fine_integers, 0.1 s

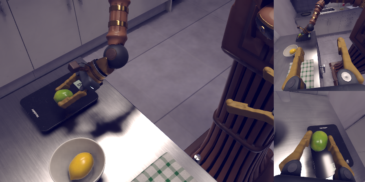R 664 -337 92, 77 -33 -55, -39 -92 0, 42. L 439 98 327, -7 -95 -32, -99 3 13, 100. Camera 856 233 764, -42 -50 -76, -75 66 -1
66429,-33748,9222,25580,-5267,13813,4248,43937,9833,32749,14642,-13680,9033,10000

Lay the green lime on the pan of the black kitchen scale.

67560,-38658,8248,25530,-5267,13814,4129,43929,9813,32750,14655,-13682,9046,10000
